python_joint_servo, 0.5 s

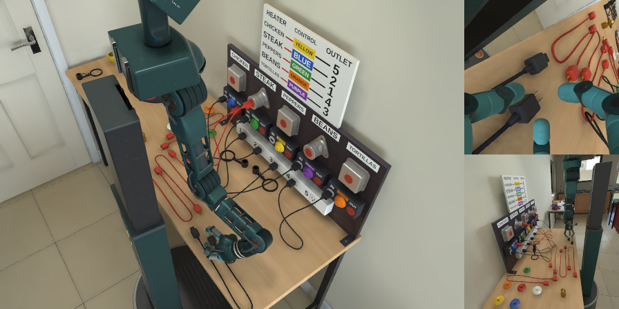R joints 70 4 72 -31 -113 -132, 88 -123 53, -18 84 -52, 80 43 43, 40, tips 0 -29 153, 24 14 152, -24 14 152. Torso joints 805. Base. Camera -216 -804 1308, 33 59 -73, 88 -48 1
arm.servo_j([1.217, 0.071, 1.251, -0.548, -1.966, -2.311])
arm.gripper.move(0.040)
arm.move_thumb(0.000, -0.029, 0.153)
arm.move_index(0.024, 0.014, 0.152)
arm.move_middle(-0.024, 0.014, 0.152)
torso.move(0.805)
base.move(0.000, 0.000, 0.000)

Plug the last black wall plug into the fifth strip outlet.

arm.servo_j([1.190, 0.100, 1.087, -0.502, -1.865, -2.208])
arm.move_thumb(0.000, -0.029, 0.152)
arm.move_middle(-0.025, 0.015, 0.153)
